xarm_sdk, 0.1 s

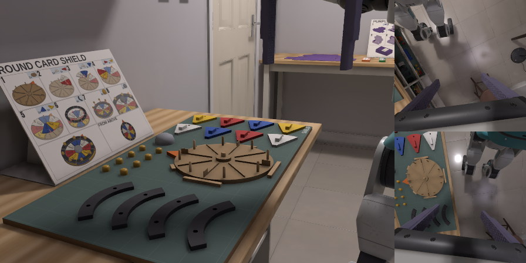R 395 -198 286, 0 0 -100, 0 100 0, 128. L 467 265 265, 0 0 -100, 0 100 0, 128. Base. Camera 990 98 359, -71 -64 -29, -67 74 -2
right.set_servo_cartesian([395.1, -197.9, 286.0, 179.9, -0.1, 180.0])
right.set_gripper_position(850)
left.set_servo_cartesian([467.2, 264.9, 264.8, -179.9, -0.1, -179.9])
left.set_gripper_position(850)
base.move(0.0, 0.0, 0.0)

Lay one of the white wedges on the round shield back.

right.set_servo_cartesian([393.4, -198.0, 286.8, 180.0, 0.0, 180.0])
left.set_servo_cartesian([465.5, 264.7, 265.8, -180.0, 0.0, -179.9])
base.move(17.5, 0.0, 0.0)
